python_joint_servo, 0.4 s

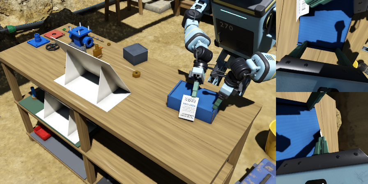R joints 112 -16 -101 41 61 -38 -36, 701 185 107, 68 39 -63, 61 19 77, 0. L joints 106 40 -75 70 90 -85 -46, 626 278 89, 7 -24 -97, -96 -28 0, 96. Torso joints 420. Base. Camera 1562 735 924, -52 -58 -63, -74 67 1
right.servo_j([1.961, -0.276, -1.771, 0.720, 1.073, -0.670, -0.623])
right.gripper.move(0.000)
left.servo_j([1.846, 0.704, -1.316, 1.219, 1.579, -1.491, -0.796])
left.gripper.move(0.096)
torso.move(0.420)
base.move(0.000, 0.000, 0.000)

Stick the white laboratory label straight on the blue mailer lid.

right.servo_j([1.994, -0.248, -1.820, 0.832, 0.906, -0.690, -0.411])
left.servo_j([1.829, 0.700, -1.325, 1.211, 1.570, -1.476, -0.803])
